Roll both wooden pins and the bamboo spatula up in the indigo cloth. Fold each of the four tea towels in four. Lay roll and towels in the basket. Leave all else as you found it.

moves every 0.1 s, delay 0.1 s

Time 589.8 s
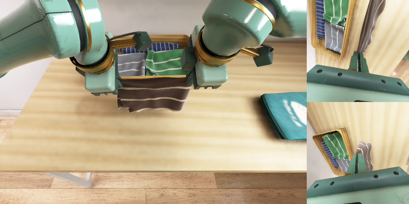C555 R523570317495592539503539408004e599524291 L478573315506592539503539408004e406548297 E500554

L499500499 B522536500
B521535501
B519532501
B518529501
B516526501
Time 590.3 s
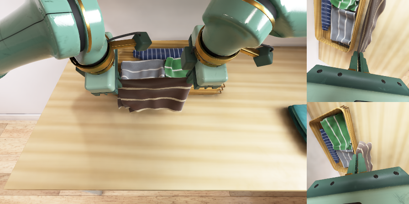C555 R523571317495592539503539408004e599524290 L478573315506592539503539408004e407549296 E500554

B512521500
B509515500
B506509500
hold
hold
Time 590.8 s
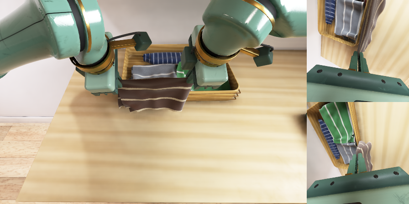C555 R523571317495592539503539408004e599524290 L478573315506592539503539408004e406549297 E500554

hold
R500499499500500500500 L500499499500500500500
R500500500 L500500500
R502503506 L502503506
R505507513501500499500 L504507514501499500500
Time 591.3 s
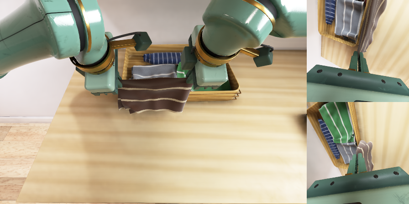C555 R523571317495592539503539408004e599524290 L478573315506592539503539408004e406549297 E500554

R505509519 L504509520502500500500
R504508522501500500500 L503509522e505510500
R502507525 L502507524501499500500
R501506528500499499500 L501506526
R500506530 L499507527500499500500
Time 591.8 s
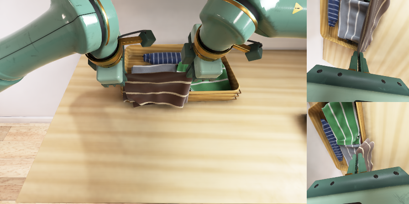C555 R525575327495591540503540408004e599527291 L480577326506591540503540408004e409555297 E500554

R500506530499499500500 L499507528499498499500
R500507527498499500500 L500507526498499499500
R501509524497499500500 L500508523497500500500e513512500
R501510522496500500500 L499510521496499500500
R500511520496500500500 L499511520496499500500
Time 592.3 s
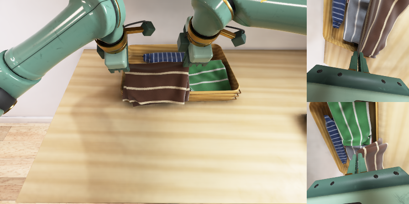C555 R526579343495593536505537407004e595530293 L481581341506593536504536407004e415561297 E500554

R500511519496500500500 L499511518497500500500
R501512518496500500500 L499511517496500500500
R501512518495499499500 L500512517495499500500
R501513517495499499500 L500513516495499500500
R500514517495499500500 L499514515495499500500
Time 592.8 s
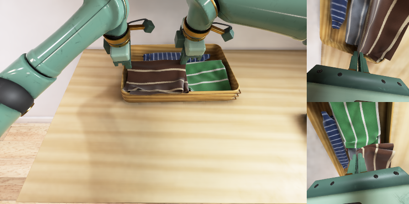C555 R526586353495596527505528404004e588533297 L481588351506596527505527404004e422564298 E500554

R500514516495499500500 L499514514495499500500
R501513515494499500500 L499514513495499500500
R501513514494499500500 L500513512495499500500
R500513513495499499500 L500512512495499500500
R501512512495500499500 L499512511494499500500
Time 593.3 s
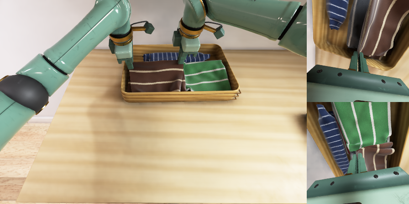C555 R526594362494599516506516402004e579537300 L481596359506598517506517402004e430564299 E500554

R501511511495500500500 L499511510495499500500
R500511510495500500500 L500510509495500500500
R500507506497500500500 L500506506
hold
hold
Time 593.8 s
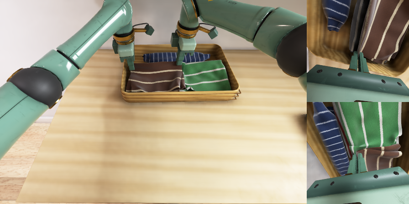C555 R526600367495600507506507400004e568540302 L481602364506600507506507400004e438561300 E500554

L499498499500499501500
hold
L500499500
hold
R501499499500500500505 L500499500500500500505
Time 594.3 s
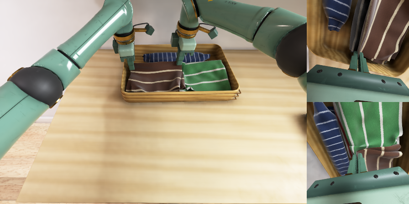C555 R526600367494600507506507400004e568540302 L481602364505600507507507400004e438561300 E500554

L499500500
R500500500500500499507 L500500499501500500508
L500500499
R499499500500499500508 L500499500500500500508
R500499501 L500499501
